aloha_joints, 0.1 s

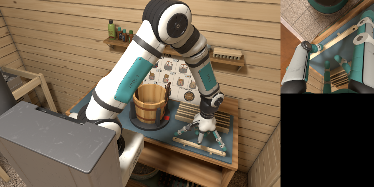R joints 43 31 118 0 31 -42, 394 -309 99, 0 0 -100, 100 -2 0, 46, tips 0 -31 146, 111 -36 131, 18 25 147, -19 25 147, -110 -36 132. Torso joints 687. Base. Camera -260 -273 819, 73 31 -61, 38 -92 -1
[0.746, 0.537, 2.065, 0.002, 0.542, -0.732, 0.29, 0.000, -0.031, 0.146, 0.111, -0.036, 0.131, 0.018, 0.025, 0.147, -0.019, 0.025, 0.147, -0.110, -0.036, 0.132, 0.687, 0.000, 0.000, 0.000]

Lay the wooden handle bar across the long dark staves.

[0.745, 0.601, 2.056, 0.002, 0.487, -0.738, 0.25, 0.000, -0.029, 0.146, 0.113, -0.037, 0.129, 0.016, 0.023, 0.147, -0.017, 0.023, 0.147, -0.112, -0.037, 0.129, 0.687, 0.000, 0.000, 0.000]
